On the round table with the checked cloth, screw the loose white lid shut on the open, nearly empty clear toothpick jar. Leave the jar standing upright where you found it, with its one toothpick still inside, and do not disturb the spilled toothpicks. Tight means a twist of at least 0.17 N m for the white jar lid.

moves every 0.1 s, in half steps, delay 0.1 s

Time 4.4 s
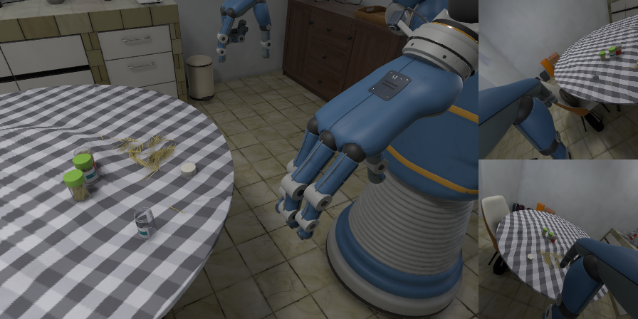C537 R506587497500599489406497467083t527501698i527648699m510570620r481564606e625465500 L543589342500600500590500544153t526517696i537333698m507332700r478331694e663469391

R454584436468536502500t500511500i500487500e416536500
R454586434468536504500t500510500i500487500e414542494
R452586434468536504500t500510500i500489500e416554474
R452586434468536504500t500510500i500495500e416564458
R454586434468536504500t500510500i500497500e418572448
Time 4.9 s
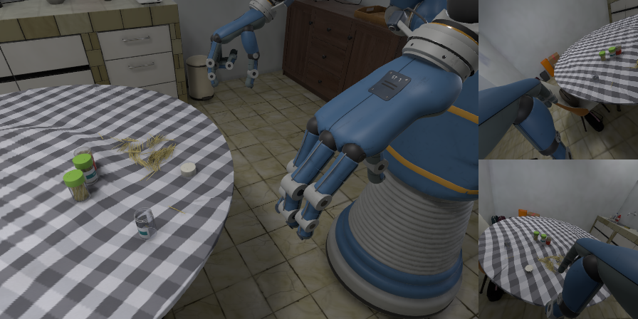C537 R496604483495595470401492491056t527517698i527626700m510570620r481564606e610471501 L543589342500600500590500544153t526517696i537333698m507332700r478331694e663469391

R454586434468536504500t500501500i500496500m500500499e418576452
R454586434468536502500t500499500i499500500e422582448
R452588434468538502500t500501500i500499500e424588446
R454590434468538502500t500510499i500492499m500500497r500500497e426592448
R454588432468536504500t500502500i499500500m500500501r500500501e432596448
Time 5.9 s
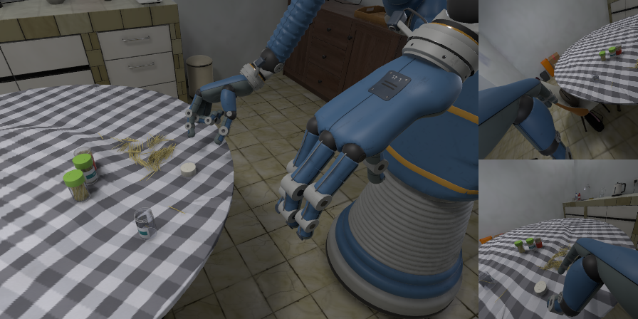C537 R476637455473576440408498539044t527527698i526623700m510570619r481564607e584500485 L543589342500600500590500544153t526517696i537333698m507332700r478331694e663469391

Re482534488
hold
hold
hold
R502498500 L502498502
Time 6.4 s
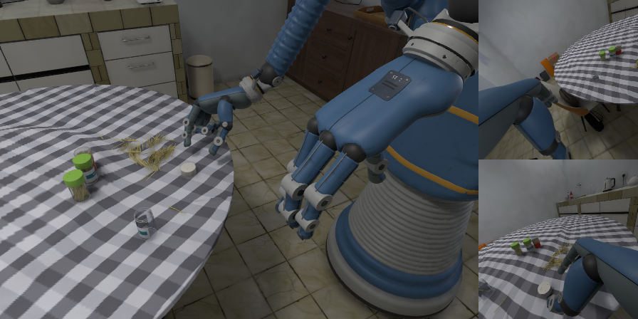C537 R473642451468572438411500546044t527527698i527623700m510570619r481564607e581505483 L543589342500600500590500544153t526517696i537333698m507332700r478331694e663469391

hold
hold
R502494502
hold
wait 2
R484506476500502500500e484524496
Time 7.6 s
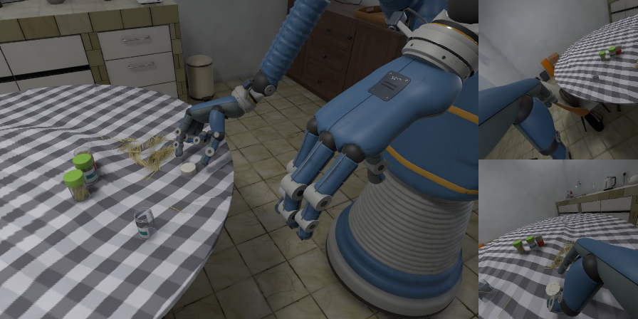C537 R467647442468572439412501547044t527527698i527623700m510570619r481564607e579511482 L543589342500600500590500544153t526517696i537333698m507332700r478331694e663469391

R488520478
hold
hold
hold
hold
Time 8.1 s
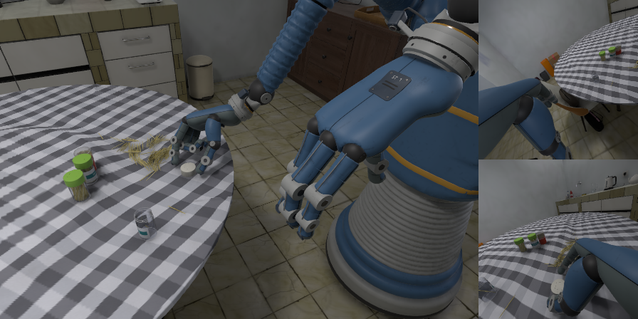C537 R464650438467572439412500548044t527527698i527623700m510570619r481564607e577516479 L543589342500600500590500544153t526517696i537333698m507332700r478331694e663469391

Rt500502500i500498500
R502502502
R500506502
R500510502
R500512502498500502500
R502510502
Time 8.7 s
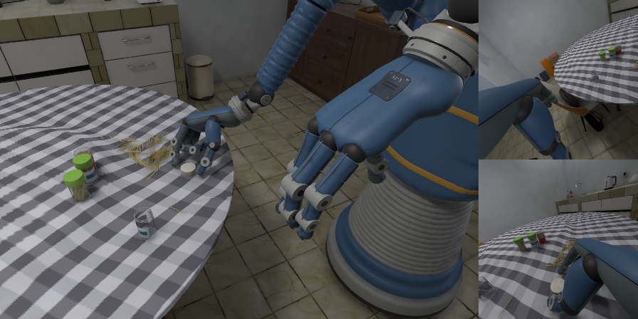C537 R464652438467572439412500548042t527529698i527622700m510570619r481564607e577517479 L543589342500600500590500544153t526517696i537333698m507332700r478331694e663469391

R502510502
R502510502
R502512500
R502496500
R502494500t498500500
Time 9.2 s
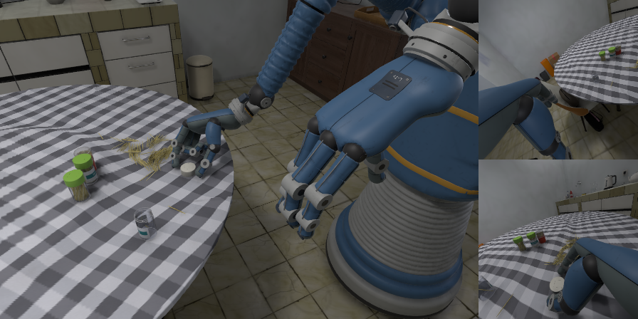C537 R464653438467571438412500548042t528529698i527621700m510570619r481564607e575519480 L543589342500600500590500544153t526517696i537333698m507332700r478331694e663469391

Rt497500500
hold
hold
Rt498500500
Rt499506500i500495500
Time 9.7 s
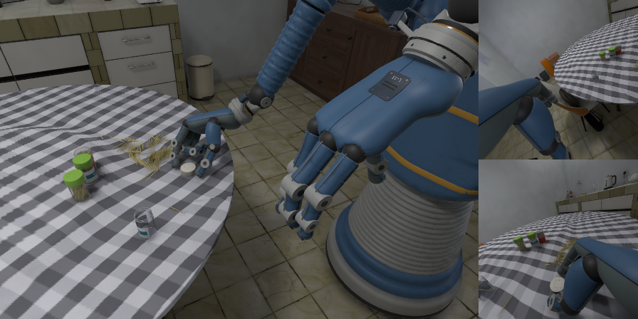C537 R464653438467571439412500548041t527529698i527621700m510570619r481564607e575518479 L543589342500600500590500544153t526517696i537333698m507332700r478331694e663469391

R504498502502500500500
Rt500513500i501489500
Rt500514500i501489500
Rt500514500i501488500
R502496502t499503500i500497500
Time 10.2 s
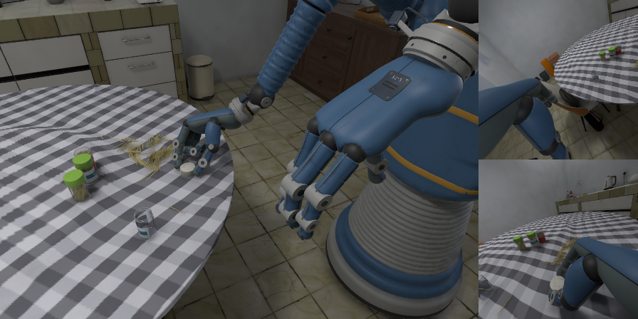C537 R465653438467572439412500548024t527541699i528611700m510570619r481564607e576518479 L543589342500600500590500544153t526517696i537333698m507332700r478331694e663469391

Rt500508497i501492498m500500498r500500498
R502498502500500500500t500517495i502483496m500499495r500500495
Ri502483496
Rt501518496i502482496m500500495r500500495
Rt501520495i502480495m500500495r500500495
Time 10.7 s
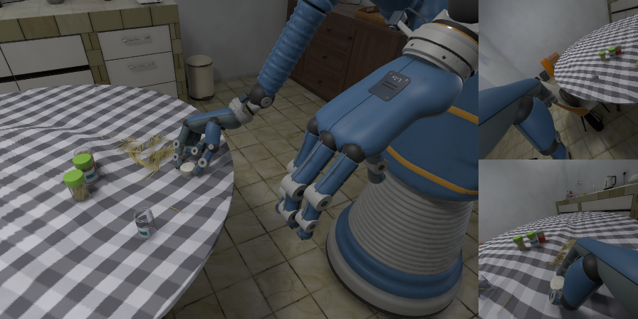C537 R465653438467572439412500548022t527543698i528610700m511569615r481565602e576518479 L543589342500600500590500544153t526517696i537333698m507332700r478331694e663469391

Rt501523494i503478494m500500495
Rm500500495r500501496
Rm500500495r500501496
Rm500500495r500501496
Rm500500495r500501496
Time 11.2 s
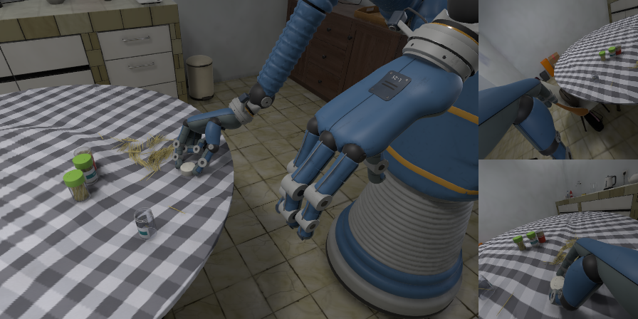C537 R465653438467572439412500548021t527543698i528610700m511570606r481566595e576518479 L543589342500600500590500544153t526517696i537333698m507332700r478331694e663469391

hold
R502488502m500502498r500502498
R502470502
R500448498500498500500m500502499r500502498
R498426492500496500500
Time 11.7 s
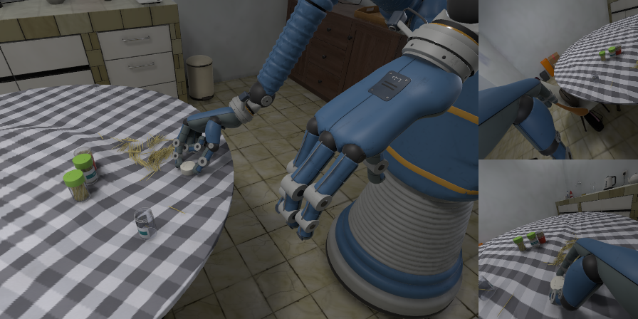C537 R465652438467572439412500548022t527543698i528610700m511571602r481568591e576517479 L543589342500600500590500544153t526517696i537333698m507332700r478331694e663469391

R492412480500492500500
R486400466500486500500
R478398448500480500500
R470402432500474498500
R464420414500468498500
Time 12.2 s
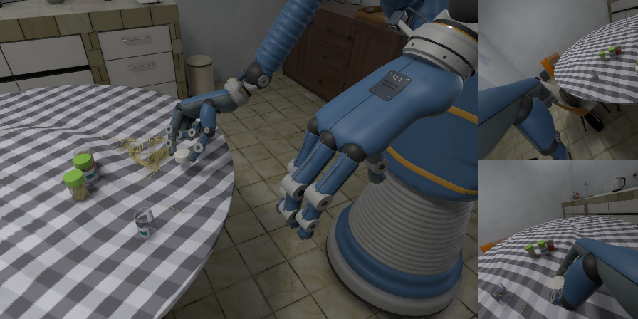C537 R462634432471572437409500541023t526543698i528610700m511572601r481569590e579507485 L543589342500600500590500544153t526517696i537333698m507332700r478331694e663469391

R458444400498464500500
R454468392498462502500
R452486392498462502500
R454494400496466502500
R458498412496470502500
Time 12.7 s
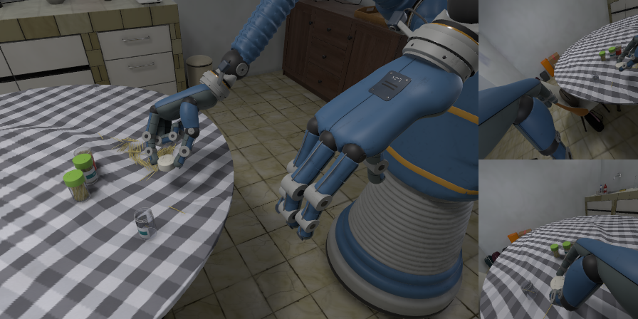C537 R455627410489573433401501517023t526543698i528610700m511572601r481569590e569509497 L543589342500600500590500544153t526517696i537333698m507332700r478331694e663469391

R464498426496474504500
R468498436496478504500t503523494
R476498454494484504500
hold
R494498492
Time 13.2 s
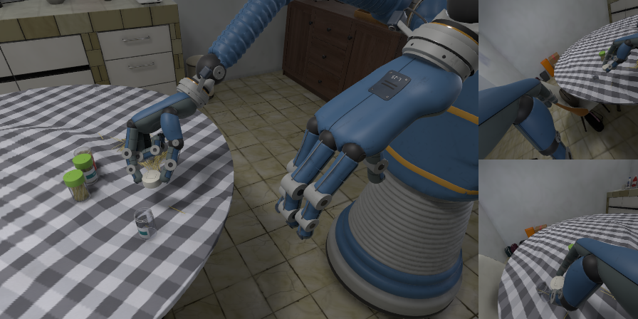C537 R449627396501574432400501500022t527543698i528610700m511572601r481569590e557526506 L543589342500600500590500544153t526517696i537333698m507332700r478331694e664469392

hold
hold
hold
hold
hold
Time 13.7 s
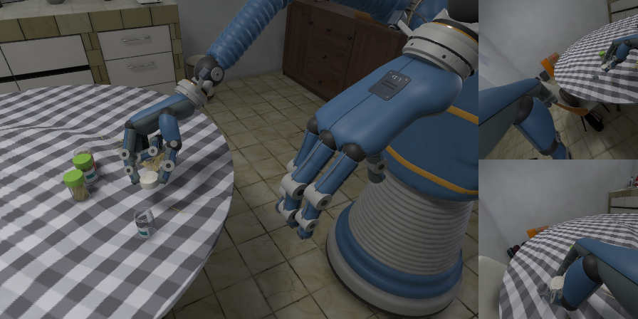C537 R448627395500572431400500500022t527543698i528610700m511572601r481569590e555529508 L543589342500600500590500544153t526517696i537333698m507332700r478331694e663469391

R504496500
R506494500
hold
hold
R504496498
hold
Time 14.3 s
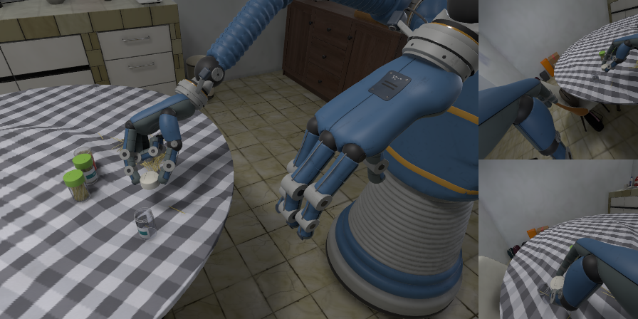C537 R448627395500572430400500500022t527543698i528610700m511572601r481569590e555529507 L543589342500600500590500544153t526517696i537333698m507332700r478331694e664469391

hold
hold
R502500486490500500500
R500504472482500500500
R498508460474500500500
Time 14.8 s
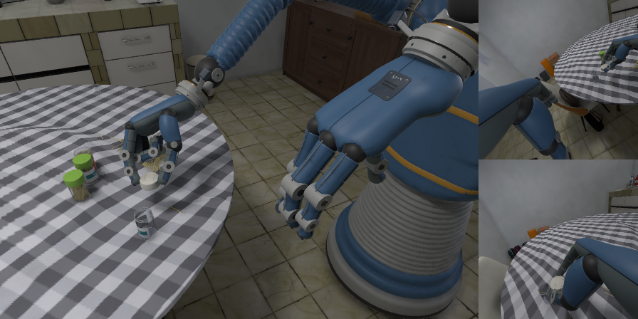C537 R449627394500571430400500500022t527543698i528610700m511572601r481569590e555529507 L543589342500600500590500544153t526517696i537333698m507332700r478331694e663469391

R496508458468500500500
R496508456466502500500
R496506458466502502500
R498514464470502502500
R498522472474502502500
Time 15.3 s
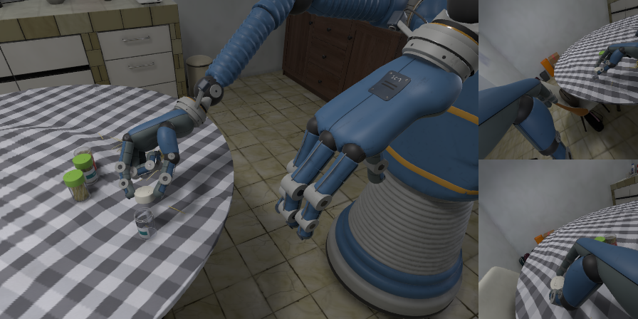C537 R448629383501556417400500499022t527543698i528610700m511572601r481569590e549545512 L543589342500600500590500544153t526517696i537333698m507332700r478331694e664469391

R498528484480500500500
R500530494
R500522502
R504514502
R506504496
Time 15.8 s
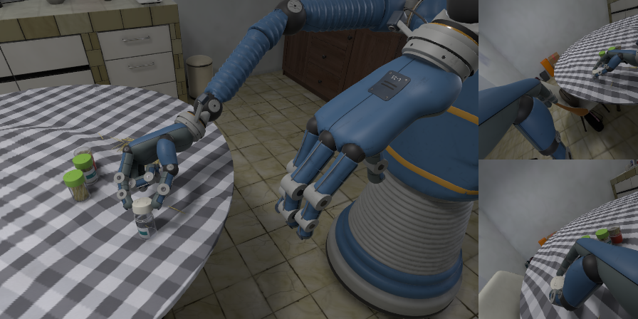C537 R447634380501548412400500499022t527543698i528610700m511572601r481569590e546561516 L543589342500600500590500544153t526517696i537333698m507332700r478331694e664469391

R506498492
R506496490
R506496490
R506494490
R506494488502502502500
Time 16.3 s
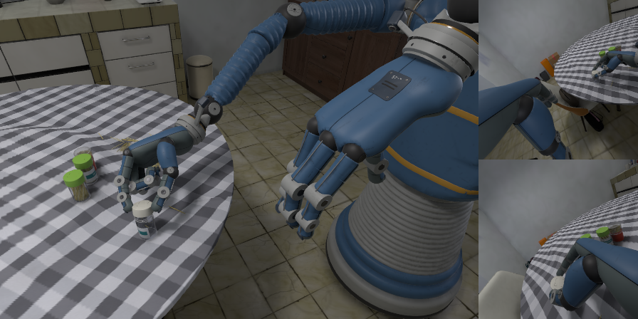C537 R447635379501547412400500499022t527543698i528610700m511572601r481569590e546564516 L543589342500600500590500544153t526517696i537333698m507332700r478331694e664469391

R506494486512502502500
R506492484524500500500
R504490486532500500500
R502488486538502500500
R502490488540502502500
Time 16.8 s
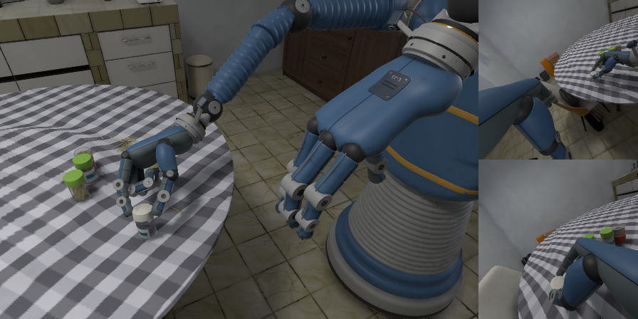C537 R447636376501556417400501499022t528543698i528610700m511572601r481569590e549557507 L543589342500600500590500544153t526517696i537333698m507332700r478331694e663469392

R502490488540502502500
R502492492532502502500
hold
hold
R502500504
